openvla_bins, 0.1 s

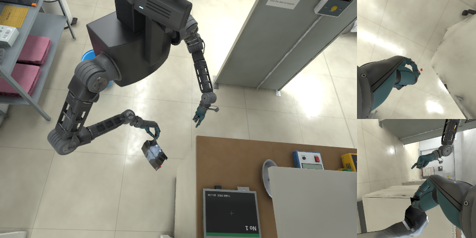R -145 106 1308, 29 85 44, 88 -42 23, 0, tips 15 42 124, 21 53 125, 4 51 125, -13 48 122. L 110 45 1426, -52 85 4, -10 -1 -100, 0, tips 33 -78 94, 28 -110 121, 6 -40 64, -10 -37 59. Base. Camera 1910, 15 -41 -90

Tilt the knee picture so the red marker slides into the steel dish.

127 132 136 128 128 128 0 128 128 128 128 128 128 128 128 128 128 128 128 127 132 137 128 128 128 0 128 128 128 128 128 128 128 128 128 128 128 128 128 128 128
